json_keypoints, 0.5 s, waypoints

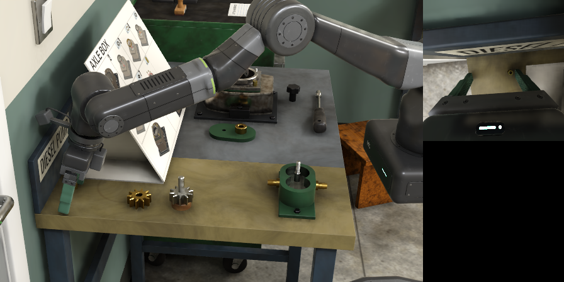R 851 167 866, 27 -5 -96, -17 -99 0, 97. Base. Camera 663 1307 1608, -7 -87 -48, -100 7 2
{"arm": {"points": [818.7, 172.3, 981.6, 861.1, 224.3, 866.2, 841.5, 109.2, 866.2]}, "base": [0.0, 0.0, 0.000]}

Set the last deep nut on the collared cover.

{"arm": {"points": [818.7, 172.4, 981.7, 855.8, 193.1, 866.3, 846.8, 140.4, 866.3]}, "base": [0.0, 0.1, 0.000]}
